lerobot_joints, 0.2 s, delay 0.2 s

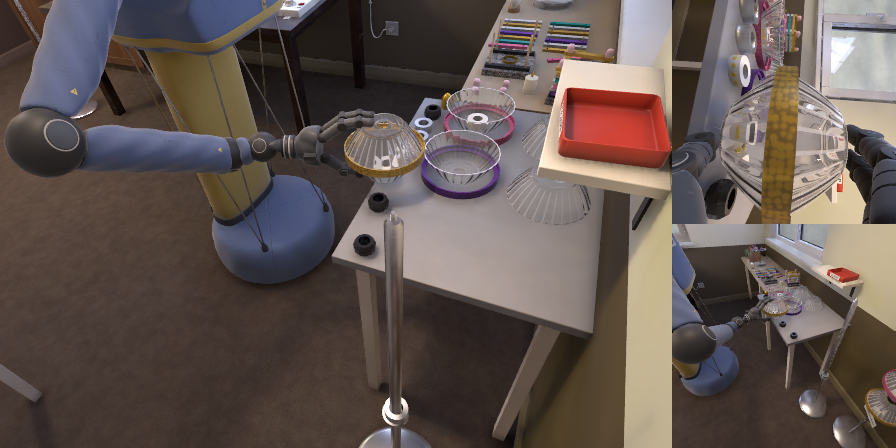R joints 48 61 -116 123 62 -12 41, 629 -194 847, 88 46 -6, 5 3 100, 138, tips 0 -82 177, 15 78 178, -15 78 178. Torso joints 724. Base. Camera 1082 -972 1500, -42 56 -71, 85 51 -10
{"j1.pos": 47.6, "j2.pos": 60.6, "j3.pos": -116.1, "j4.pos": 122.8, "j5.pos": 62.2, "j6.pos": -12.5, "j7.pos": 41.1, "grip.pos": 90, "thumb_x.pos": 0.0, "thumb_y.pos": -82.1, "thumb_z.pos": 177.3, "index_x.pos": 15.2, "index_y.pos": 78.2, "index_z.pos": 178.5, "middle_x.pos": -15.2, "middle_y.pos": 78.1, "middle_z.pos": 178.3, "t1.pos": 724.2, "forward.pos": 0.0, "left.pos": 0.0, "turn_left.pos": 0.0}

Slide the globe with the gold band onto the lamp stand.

{"j1.pos": 51.0, "j2.pos": 65.3, "j3.pos": -115.2, "j4.pos": 127.6, "j5.pos": 59.7, "j6.pos": -14.7, "j7.pos": 41.5, "grip.pos": 80, "thumb_x.pos": 0.0, "thumb_y.pos": -69.2, "thumb_z.pos": 179.8, "index_x.pos": 15.2, "index_y.pos": 69.2, "index_z.pos": 180.5, "middle_x.pos": -15.2, "middle_y.pos": 68.1, "middle_z.pos": 180.2, "t1.pos": 724.7, "forward.pos": 0.0, "left.pos": 0.1, "turn_left.pos": 0.0}
